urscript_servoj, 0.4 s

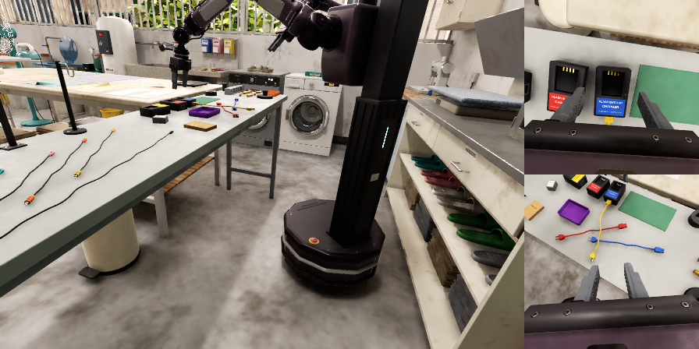R joints 112 8 -82 101 -57 10 -65, 385 220 1073, 11 63 -77, 99 -17 0, 35. L joints -41 135 -12 69 -33 43 -20, 492 640 893, 9 10 -99, 74 -67 0, 77. Torso joints 634. Camera -799 895 1051, 79 -44 -43, -46 -88 6
servoj([1.9561, 0.1365, -1.4347, 1.7558, -0.9937, 0.1750, -1.1405]) # right
rq_move(173) # right
servoj([-0.7169, 2.3594, -0.2090, 1.2002, -0.5679, 0.7485, -0.3512]) # left
rq_move(76) # left
set_torso([0.634])

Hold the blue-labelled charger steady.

servoj([1.9562, 0.1367, -1.4345, 1.7569, -0.9937, 0.1746, -1.1400]) # right
servoj([-0.8786, 2.3120, -0.1301, 1.1563, -0.4992, 0.6807, -0.3143]) # left
rq_move(83) # left
